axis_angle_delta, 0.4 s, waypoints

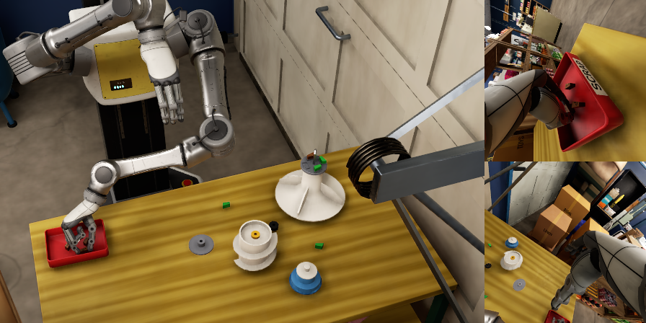R 614 9 528, 0 0 -100, 100 0 0, 104, tips 9 -10 133, 25 112 135, 7 113 135, -11 113 131. L 572 -272 21, 51 0 -86, -1 100 0, 9, tips 16 -32 134, 17 -66 135, 7 -49 68, -11 -47 60. Base. Camera 1824 -237 1544, -67 24 -70, 33 95 1

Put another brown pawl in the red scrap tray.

right position: 0.0 0.0 0.0; rotation: -0.60 -0.80 -0.06 0.1
left position: 0.0 0.0 0.3; rotation: 0.10 0.99 0.02 0.4; gripper: 1.7; thumb: -0.1 0.6 0.0; index: 0.0 -0.7 0.0; middle: 0.0 0.0 0.2; ring: 0.0 0.1 0.2
base: 0.0 0.0 0.0
